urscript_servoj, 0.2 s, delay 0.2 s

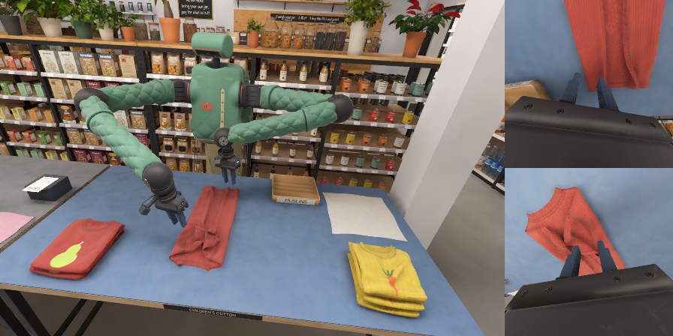R joints 97 20 -109 79 -70 69 -106, 872 30 106, -10 18 -98, -36 -92 -13, 32. L joints 101 47 -111 129 84 -82 57, 592 168 121, 3 13 -99, -42 -90 -13, 32. Torso joints 650. Base. Camera 1505 324 711, -87 -5 -49, -9 100 5
servoj([1.6848, 0.3491, -1.9086, 1.3852, -1.2132, 1.1999, -1.8480]) # right
rq_move(181) # right
servoj([1.7588, 0.8128, -1.9303, 2.2469, 1.4734, -1.4375, 0.9900]) # left
rq_move(180) # left
set_torso([0.650])
set_base([0.000, 0.000, 0.0000])

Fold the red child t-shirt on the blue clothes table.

servoj([1.6849, 0.3262, -1.9193, 1.3041, -1.1385, 1.2728, -1.6809]) # right
servoj([1.7683, 0.8665, -1.9154, 2.1425, 1.5337, -1.3738, 0.5940]) # left
set_torso([0.649])
set_base([0.000, 0.000, 0.0003])
